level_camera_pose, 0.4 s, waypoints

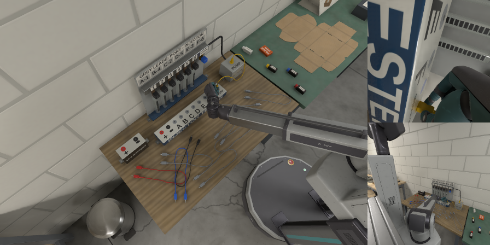R 177 1107 749, 63 42 66, -73 1 69, 0, tips 13 41 120, 16 64 122, 7 33 70, -8 29 65, -17 31 57. Base. Camera 1949, -2 90 43, 100 2 0
R544777437563542566427501569000t500500500i500500500m500500500r500500500l500500500 B500500500

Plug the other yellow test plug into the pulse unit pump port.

R545777437563542565428501569000t503510495i502488497m500500499r499499499l500500501
